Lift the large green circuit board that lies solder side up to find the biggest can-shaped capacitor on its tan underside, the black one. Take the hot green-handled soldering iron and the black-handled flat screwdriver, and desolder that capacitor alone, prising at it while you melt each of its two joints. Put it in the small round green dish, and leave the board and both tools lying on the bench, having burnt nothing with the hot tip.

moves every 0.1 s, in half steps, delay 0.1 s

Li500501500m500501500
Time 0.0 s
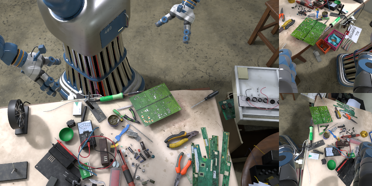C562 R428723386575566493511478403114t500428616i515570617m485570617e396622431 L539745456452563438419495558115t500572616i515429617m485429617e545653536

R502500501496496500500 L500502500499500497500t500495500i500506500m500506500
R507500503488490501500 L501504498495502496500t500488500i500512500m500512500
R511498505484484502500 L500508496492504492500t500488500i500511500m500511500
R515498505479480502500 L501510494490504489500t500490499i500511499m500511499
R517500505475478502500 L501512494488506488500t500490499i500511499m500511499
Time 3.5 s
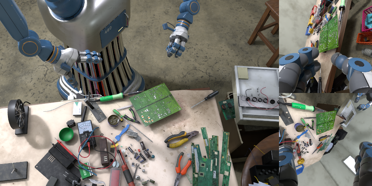C562 R453729395572569496563436543114t500428616i515570617m485570617e390625429 L541768444465535413467582547020t500522616i515479617m485479617e553705555

R515514505478478501500e434544486 L501512492488506488500
R515518505473474501500e436550481 L501516492485506485500
R517520505473474501500e449550477 L501516492485506485500
R519520506473476501500e461548474 L501516492484506486500
R519522506473476501500e473544473 L501516492484506486500
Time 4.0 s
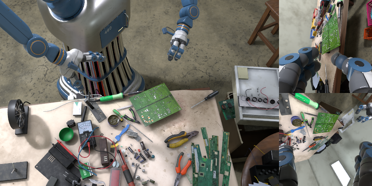C562 R457734396572569496552449568114t500428616i515570617m485570617e375636425 L542771442464529411480591537020t500522616i515479617m485479617e551714555

R516524507475474502500e482540472 L501516492485506485500
R516526507475474502500e491538472 L501516492485508485500
R517526505474474504500e495534472 L501516492485508485500
R517524505474474504500 L500516491485506485500
R516524507475474502500 L501514492484506486500
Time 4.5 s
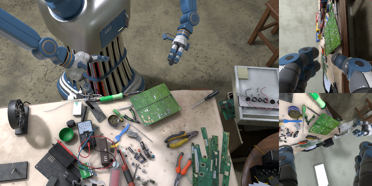C562 R462741397572570497533470589114t500428616i515570617m485570617e370648417 L542776439461521410496597524020t500522616i515479617m485479617e548724553

R516524507473474501500 L502516490484506486500
R517524505473476501500 L500520485482506486500
R516524507475476502500 L495526481481506489500
R516524507474474504500 L490532474482504496500
R517524505474474504500e534506473 L486536468482500501500
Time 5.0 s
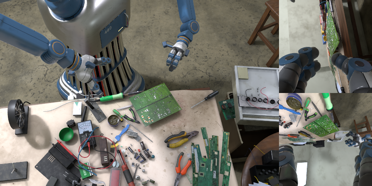C562 R467748399571570497510495599114t500428616i515570617m485570617e373655410 L542782435458510410508599507020t500522616i515479617m485479617e543735548

R517524505475476502500e535504474 L484536467485500504500
R515522505478478501500e536502479 L486530472487500505500
R511516505482482501500e530500482 L488524477489500506500e478526460
R509510504486486502500e523500488 L492516483e487514466
Re514498493 L495508491497500501500e493506482
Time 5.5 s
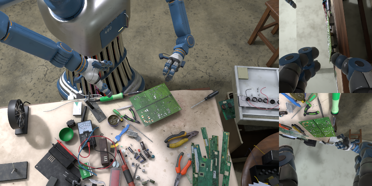C562 R471753400571571497489515598114t500428616i515570617m485570617e382656403 L538791427457496410504600494020t500522616i515479617m485479617e535748535

R500502500 Le498502495
R499500502500500500500
hold
hold
hold
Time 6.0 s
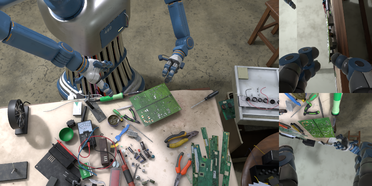C562 R472754401570571497487517598114t500428616i515570617m485570617e384656402 L538792427457496410504600493020t500522616i515479617m485479617e534749533

L492504483e500500480
L486508468e497498462
L486506468e496500465
L488502473e495502476
L488500477e495504481
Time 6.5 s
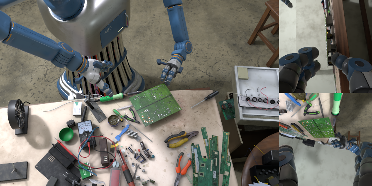C562 R472754401570571497487517598114t500428616i515570617m485570617e384656402 L535793421457496410504600493020t500522616i515479617m485479617e534748527

L489498480e495502482
L495500487e496502489
Le500500496
hold
hold
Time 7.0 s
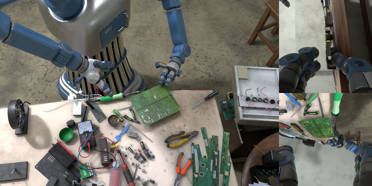C562 R472754401570571497487517598114t500428616i515570617m485570617e383656402 L533793417457496410504600493020t500522616i515479617m485479617e533749523

Lt500497500i500502500m500502500
Lt500495500i500504500m500504500
Lt500495500i500505500m500505500
Lt500495500i500505500m500505500
Li500505500m500505500
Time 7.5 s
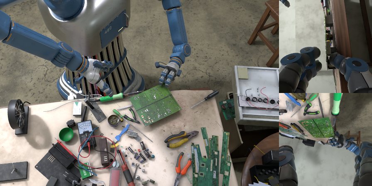C562 R472754401570571497487517598114t500428616i515570617m485570617e383656402 L533793417457496410504600493013t500518616i515483617m485482617e533749523

Lt500501500i500506502m500506502
Li500506503m500506503
Lt500502500i500508501m500508501
hold
Lt500497499i500504498m500504498
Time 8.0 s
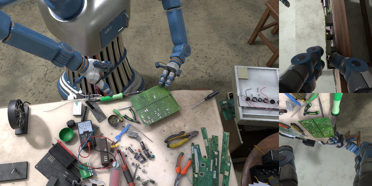C562 R472754401570571497487517598114t500428616i515570617m485570617e383656402 L533793417457496410504600493006t500518616i515489621m485489621e533749523

Lt500491495i500507495m500507495
Lt500495500i500499500m500502499
Lt500499501m500498501
Lt500496497i500506497m500504498
Lt500489491i500514492m500512492
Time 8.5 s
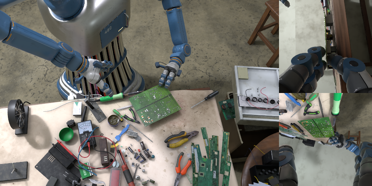C562 R472754401570571497487517598114t500428616i515570617m485570617e383656402 L533793417457496410504600493000t500514616i515491620m485492619e533749523

Lt500485488i500517490m500517489
L500496500497500501500i500515490m500515490
L500488500492500503500t500487490i500515491m500514491
L498480499489500506500e498502495
L500474500486500507500e500498491
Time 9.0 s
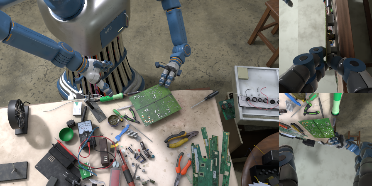C562 R472754401570571497487517598114t500428616i515570617m485570617e383656402 L533791417457491410502599489000t500512613i515493619m485495618e532749523

L500472500483500508500t500487491i501516490e498498490
L499468502484500511500e499498493
L497462501487502514500
L498450499492504518500
L500442500498506525500e524478511
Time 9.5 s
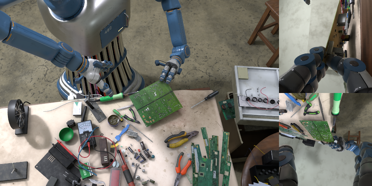C562 R472754401570571497487517598114t500428616i515570617m485570617e383656402 L533782417458475413491597477000t500512613i515493619m484495618e532749521

L502438501501508531500e529470513
L500438500503510532500
L497450501508510532500
L497466501512510532500i499516489
L499476502514510532500
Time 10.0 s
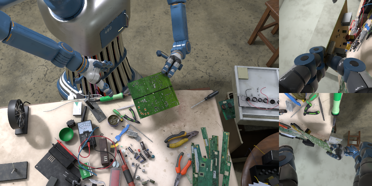C562 R472754401570571497487517598114t500428616i515570617m485570617e383656402 L533767417460468414461591484000t500512613i516493619m484495618e539742525

L500480500515510531500
L500482500515510531500
L500482500515510531500
L500482500515510531500
L500482500515510531500
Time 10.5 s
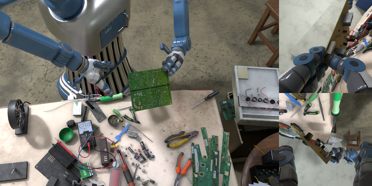C562 R472754401570571497487517598114t500428616i515570617m485570617e383656402 L533762417461470413436576503000t500512613i516493619m484495618e543737528

L497482501518510530500
L497482501518510530500
L500482500515510531500
L500482500515510531500
L500482500517510531500
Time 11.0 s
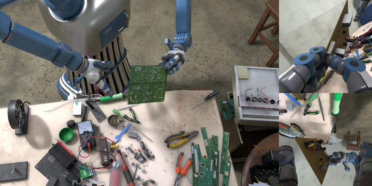C562 R472754401570571497487517598114t500428616i515570617m485570617e383656402 L533758417460474412418553521000t500512613i516493619m484495618e546730529

L499482502517510531500t500488492m502514491
L499484502514510528500
L500484500513510525500
L500488500510508522500
L500490500508504517500
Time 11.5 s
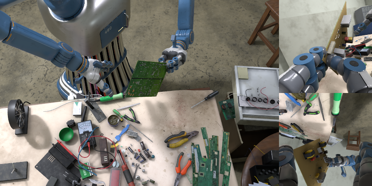C562 R472754401570571497487517598114t500428616i515570617m485570617e383656402 L534754417458477412410525536000t500512613i516494619m485495618e549723529

hold
hold
hold
L500500500495498496500i498516490m502514490
L499502502490496487500
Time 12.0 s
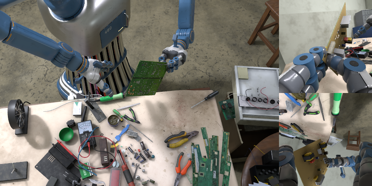C562 R472754401570571497487517598114t500428616i515570617m485570617e383656402 L534753417459478412409521537000t500512613i516494619m485495618e550721528

L499506502487494481500
L498508499484492477500
L498510499483490475500
L499510502484490473500
L499510502482490472500
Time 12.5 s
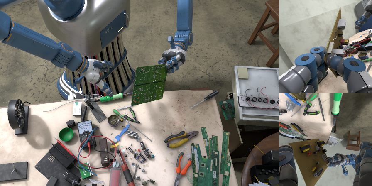C562 R472754401570571497487517598114t500428616i515570617m485570617e383656402 L533756417460475412414544526000t500512613i516494619m485495618e548726529

L500508500482490472500
L500508500482490472500
L500510500481490474500
L497510501483490475500
L497508501484490473500t500488492i497516489
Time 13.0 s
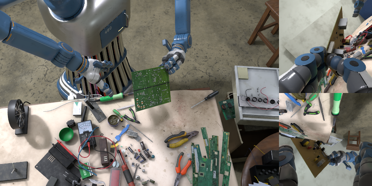C562 R472754401570571497487517598114t500428616i515570617m485570617e383656402 L533759417461471413428569509000t500512614i516494619m485495618e545733529

L500508500482492472500
L500510500482492472500
L498510499482490472500
L497510501481490474500
L499516502482490472500
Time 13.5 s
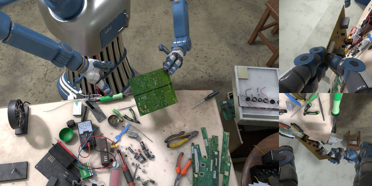C562 R472754401570571497487517598114t500428616i515570617m485570617e383656402 L533762417460468414450586491000t500512613i515493619m484495618e542738528

L500524500484490473500
L500534500484490473500
L497540501484488471500
L497542501486488472500
L500538500488490477500
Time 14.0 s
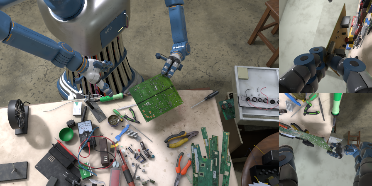C562 R472754401570571497487517598114t500428616i515570617m485570617e383656402 L533771417460466415477594474000t500512613i515493619m484495618e536745525

L500530500490492483500
L500522500493494486500
L500510500494498493500
hold
L497498501498500499500
